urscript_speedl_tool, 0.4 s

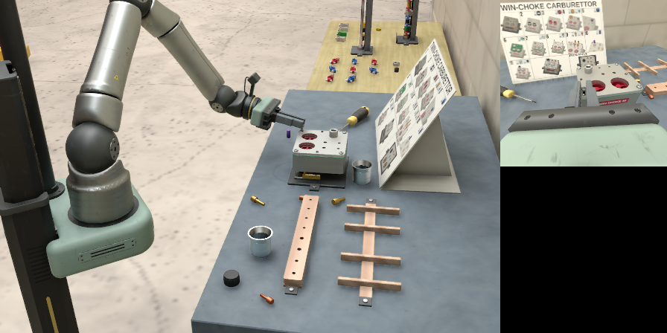R 108 635 1445, 92 21 -32, -32 -4 -95, 9. Base. Camera 746, -2 47 88, 100 4 0

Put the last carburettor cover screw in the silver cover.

speedl(in_tool([-0.013, -0.001, 0.003, 0.00, 0.00, 0.00]), a=5)
rq_move(255)
set_base([0.000, 0.000, 0.000])
